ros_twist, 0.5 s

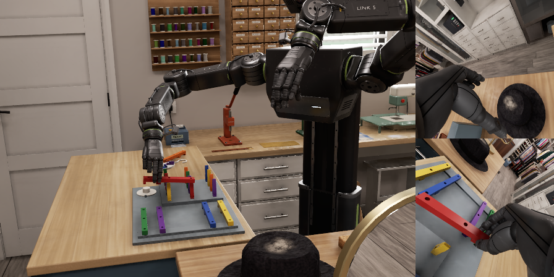R 500 -296 114, 6 -5 -100, 65 76 0, 12, tips 11 30 105, 18 54 107, 3 55 108, -8 34 56, -18 33 50. L 538 183 399, 0 0 -100, -100 0 0, 81, tips 13 10 103, 18 -89 104, 3 -90 105, -11 -90 102, -24 -88 86. Base. Camera 1380 663 557, -74 -63 -24, -64 77 -4

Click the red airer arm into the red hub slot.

right_twist: {linear: {x: 0.000, y: 0.000, z: 0.004}, angular: {x: 0.00, y: 0.00, z: 0.00}}
right_gripper: {position: 0.000}
right_thumb: {thumb_x: 0.000, thumb_y: 0.000, thumb_z: 0.000}
right_index: {index_x: 0.000, index_y: 0.000, index_z: 0.000}
right_middle: {middle_x: 0.000, middle_y: 0.000, middle_z: 0.000}
right_ring: {ring_x: 0.000, ring_y: 0.000, ring_z: 0.000}
right_little: {little_x: 0.000, little_y: 0.000, little_z: 0.000}
left_twist: {linear: {x: 0.000, y: 0.000, z: 0.000}, angular: {x: 0.00, y: 0.00, z: 0.00}}
left_gripper: {position: 0.081}
left_thumb: {thumb_x: 0.000, thumb_y: 0.000, thumb_z: 0.000}
left_index: {index_x: 0.000, index_y: 0.000, index_z: 0.000}
left_middle: {middle_x: 0.000, middle_y: 0.000, middle_z: 0.000}
left_ring: {ring_x: 0.000, ring_y: 0.000, ring_z: 0.000}
left_little: {little_x: 0.000, little_y: 0.000, little_z: 0.000}
cmd_vel: {linear: {x: 0.000, y: 0.000}, angular: {z: 0.000}}
